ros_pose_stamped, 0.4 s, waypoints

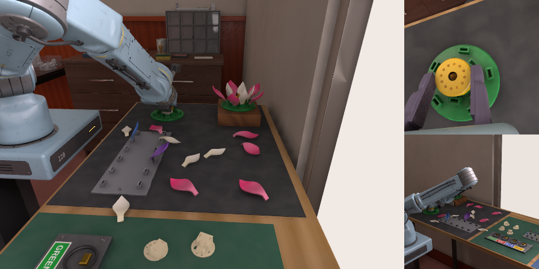R 456 170 45, 8 81 -58, 99 -10 -1, 44. Camera 609 -618 324, -6 90 -44, 100 7 0
pose: {position: {x: 0.4562, y: 0.1697, z: 0.0451}, orientation: {x: -0.661, y: -0.595, z: -0.337, w: 0.308}}
gripper: {position: 0.0436}

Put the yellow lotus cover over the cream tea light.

pose: {position: {x: 0.4563, y: 0.1700, z: 0.0320}, orientation: {x: -0.661, y: -0.596, z: -0.336, w: 0.308}}
gripper: {position: 0.0340}
